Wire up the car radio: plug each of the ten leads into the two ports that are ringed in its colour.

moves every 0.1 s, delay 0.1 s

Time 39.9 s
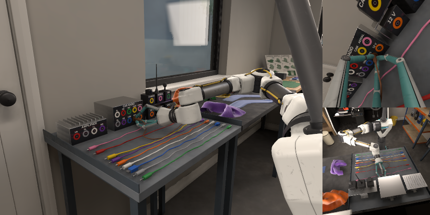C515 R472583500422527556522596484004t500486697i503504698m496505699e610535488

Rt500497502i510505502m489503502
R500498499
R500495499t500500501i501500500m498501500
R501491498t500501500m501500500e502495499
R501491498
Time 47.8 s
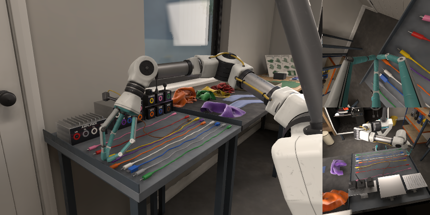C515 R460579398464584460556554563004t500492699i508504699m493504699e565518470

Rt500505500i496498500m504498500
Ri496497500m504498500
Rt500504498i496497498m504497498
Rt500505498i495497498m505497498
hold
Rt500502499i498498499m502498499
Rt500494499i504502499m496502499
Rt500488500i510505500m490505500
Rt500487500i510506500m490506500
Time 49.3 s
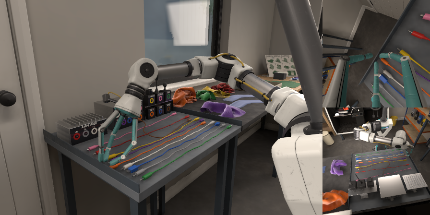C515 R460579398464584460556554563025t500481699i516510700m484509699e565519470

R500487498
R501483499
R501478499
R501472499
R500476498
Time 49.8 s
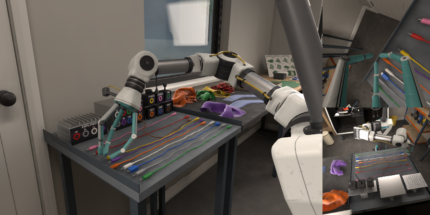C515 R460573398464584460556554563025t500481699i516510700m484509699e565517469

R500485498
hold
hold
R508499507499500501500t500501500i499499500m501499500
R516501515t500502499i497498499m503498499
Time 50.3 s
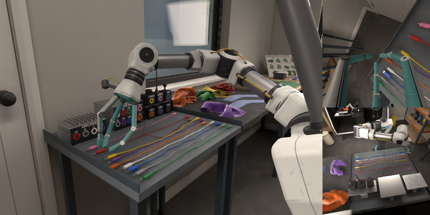C515 R460568398463584459555555563024t500481699i516509700m484509699e566515468

R523508523498500502500t500506498i492495497m508495497
R524516524498500502500t500501500i498499500m502499500e530517523
R521523521498500501500t500503500i496497499m504497499e527520521
R517524517498500501500t500498502i504502502m496502502e522519517
R511517509t500499501
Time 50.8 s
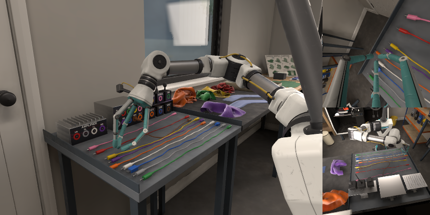C515 R469575408461581457554558561013t500485699i511506698m489506698e578521477

hold
hold
hold
R492502490500501500500
R484505482
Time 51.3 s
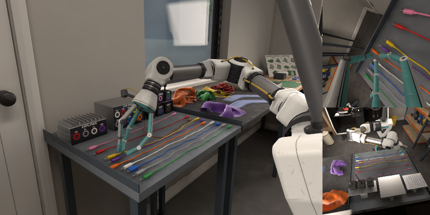C515 R470577408461581456554559560020t500483700i514508700m486508700e579522478

R480511477
R483514480
R490515487
R496515493
R499513498
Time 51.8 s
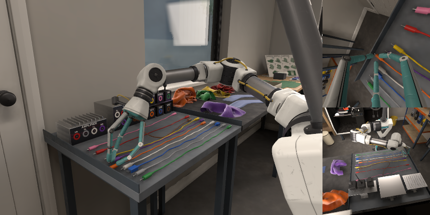C515 R464583401461581457554559560020t500483700i514508700m486508700e571524475

R500511499
R500508499
R501507499m499503501
Ri501501500m497505501
hold
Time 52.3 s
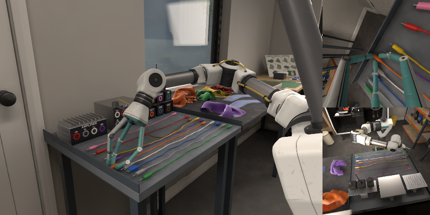C515 R464586402460581456554559560016t500483700i514506699m488504698e571525476

Rt500503500i498501501m501504502
Rt500505500i497500501m502503502
Rt500505500i496500501m502502502
Rt500505500i500502500m498505501
Rt500503499i496500499m503502500
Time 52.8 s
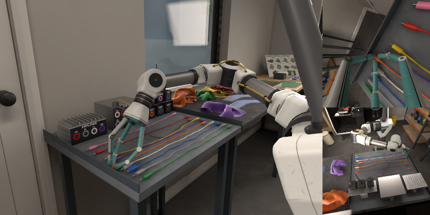C515 R464586402460581456554559560011t500487700i512504700m490502699e571525476

Rm504502499
hold
hold
hold
R502482500501500499500
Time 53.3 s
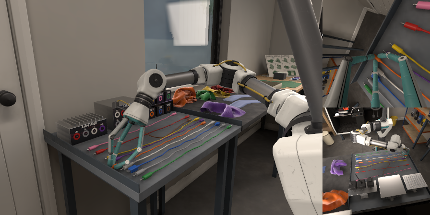C515 R464586402460581456554559560010t500488700i512504699m491502698e571526476

R503463501e502483495
R497456495502499498500e496477489
R491468487503498498500
R486494483503498497500
R487514485
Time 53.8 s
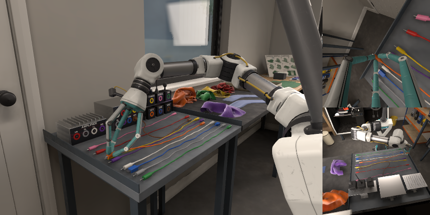C515 R463575400463583458555556562009t500490699i512506700m491504699e570519472

R493517491
hold
hold
R500502498501500500500
hold
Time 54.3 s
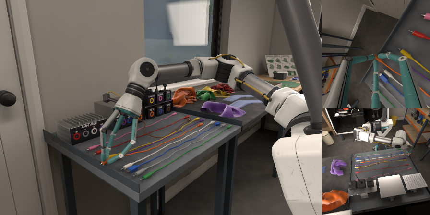C515 R460579397464584459555555563009t500489699i512506700m491504699e565519470

hold
R502503501496500503500i497499499m502500500
R503506503491500507500i499500500m501500500
R505508504488500510500t500499500i501500500m499500500
R505509504487500511500t500499500i501501500m499501500
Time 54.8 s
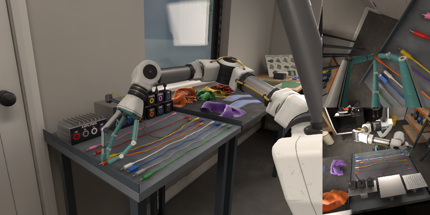C515 R461579398460579454552561560010t500488699i512505699m490503699e567522472

R504508503487500512500t500499500i502502500m499502500
R503507502488500511500m499502500
R502505501491500508500i501501500
R501503500t500503499
Ri499500500
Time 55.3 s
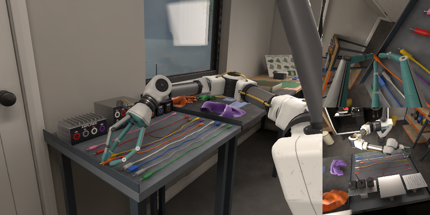C515 R461581398449563442542577548017t500484700i514507700m488505699e577538482

Rt500502499i497500500m502500500
Rt500501500i495499500m504499500
Rt500501500i495498500
Rt500501500i495498500m504499500
Rt500502499i498499499m501500499
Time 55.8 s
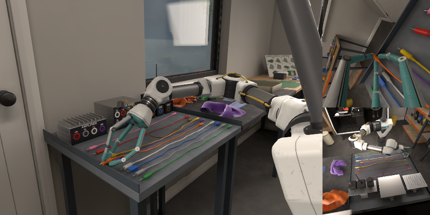C515 R461581398449563441541578547013t500483700i511506700m491505699e577539482

Rt500507498i494496497m506497498
Ri494496497
hold
Rm505497498
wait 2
R500500499499500501500t500512496i488493495m512493495
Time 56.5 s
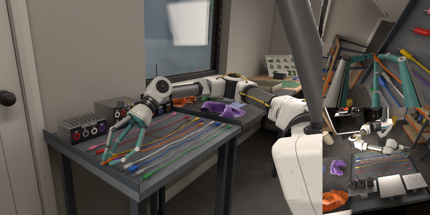C515 R461581398449563441541578547011t500484700i510505699m492504699e577539482

R500499500498500502500t500520493i479488490m520488490
R501496500497500503500t500523491i474485487m525485487
R501493501496500503500
R501494500497500503500m524487488
Rt500515495i479486489m521489490
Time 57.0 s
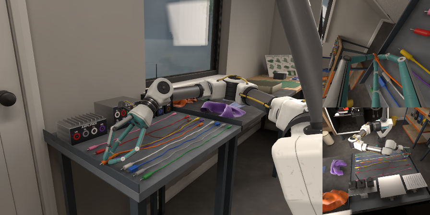C515 R461580398447559439539581545007t500488698i508506699m493502698e579542483

Rt500512497i483487492m517491493
R500498498
Rm517492492
hold
R501497500500502500500t500512496i484489493m516493493
